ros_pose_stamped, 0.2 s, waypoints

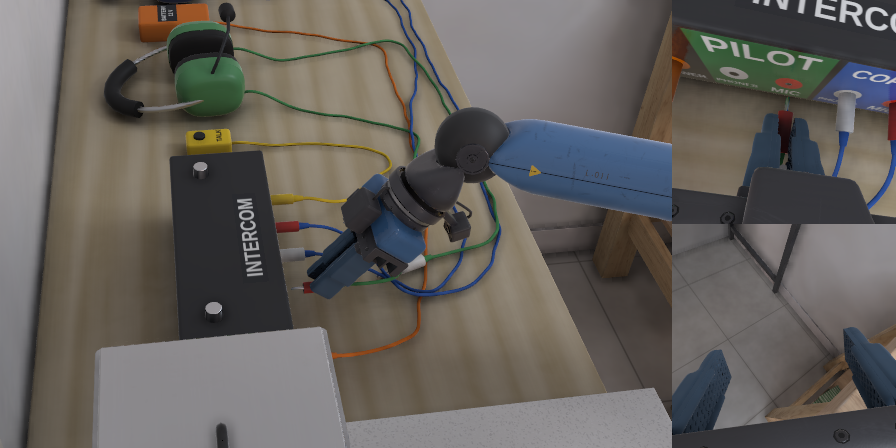R 468 -7 127, 61 43 -67, 76 -54 35, 94. L 258 757 51, 4 64 -77, 100 -6 0, 11. Base. Camera -428 942 772, 71 -20 -67, -23 -97 4
right_pose: {position: {x: 0.4681, y: -0.0072, z: 0.1274}, orientation: {x: -0.777, y: -0.479, z: -0.408, w: 0.023}}
right_gripper: {position: 0.0940}
left_pose: {position: {x: 0.2575, y: 0.7572, z: 0.0506}, orientation: {x: -0.686, y: -0.643, z: -0.250, w: 0.232}}
left_gripper: {position: 0.0115}
base: {forward: 0.0000, left: 0.0000, turn_left: 0.000}

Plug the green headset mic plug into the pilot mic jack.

right_pose: {position: {x: 0.4683, y: -0.0071, z: 0.1273}, orientation: {x: -0.777, y: -0.479, z: -0.408, w: 0.023}}
left_pose: {position: {x: 0.2572, y: 0.7586, z: 0.0509}, orientation: {x: -0.686, y: -0.643, z: -0.249, w: 0.232}}
left_gripper: {position: 0.0000}
base: {forward: -0.0001, left: -0.0002, turn_left: 0.000}
